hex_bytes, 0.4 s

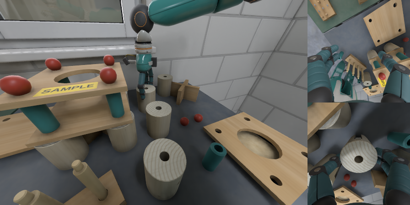R -33 205 392, 1 100 0, 19 0 98, 73, tips 0 -46 145, 12 44 147, -12 44 147. L -416 7 64, 0 100 1, 15 -1 99, 96, tips 0 57 146, 12 -56 147, -12 -55 147. Base. Head -46 34. Camera 302, 0 57 82, 100 0 0

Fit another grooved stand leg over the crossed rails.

7F380C4FE8008008008888008008008008008008008008008008008008008008003DB800800800800800800800800800800800800800800
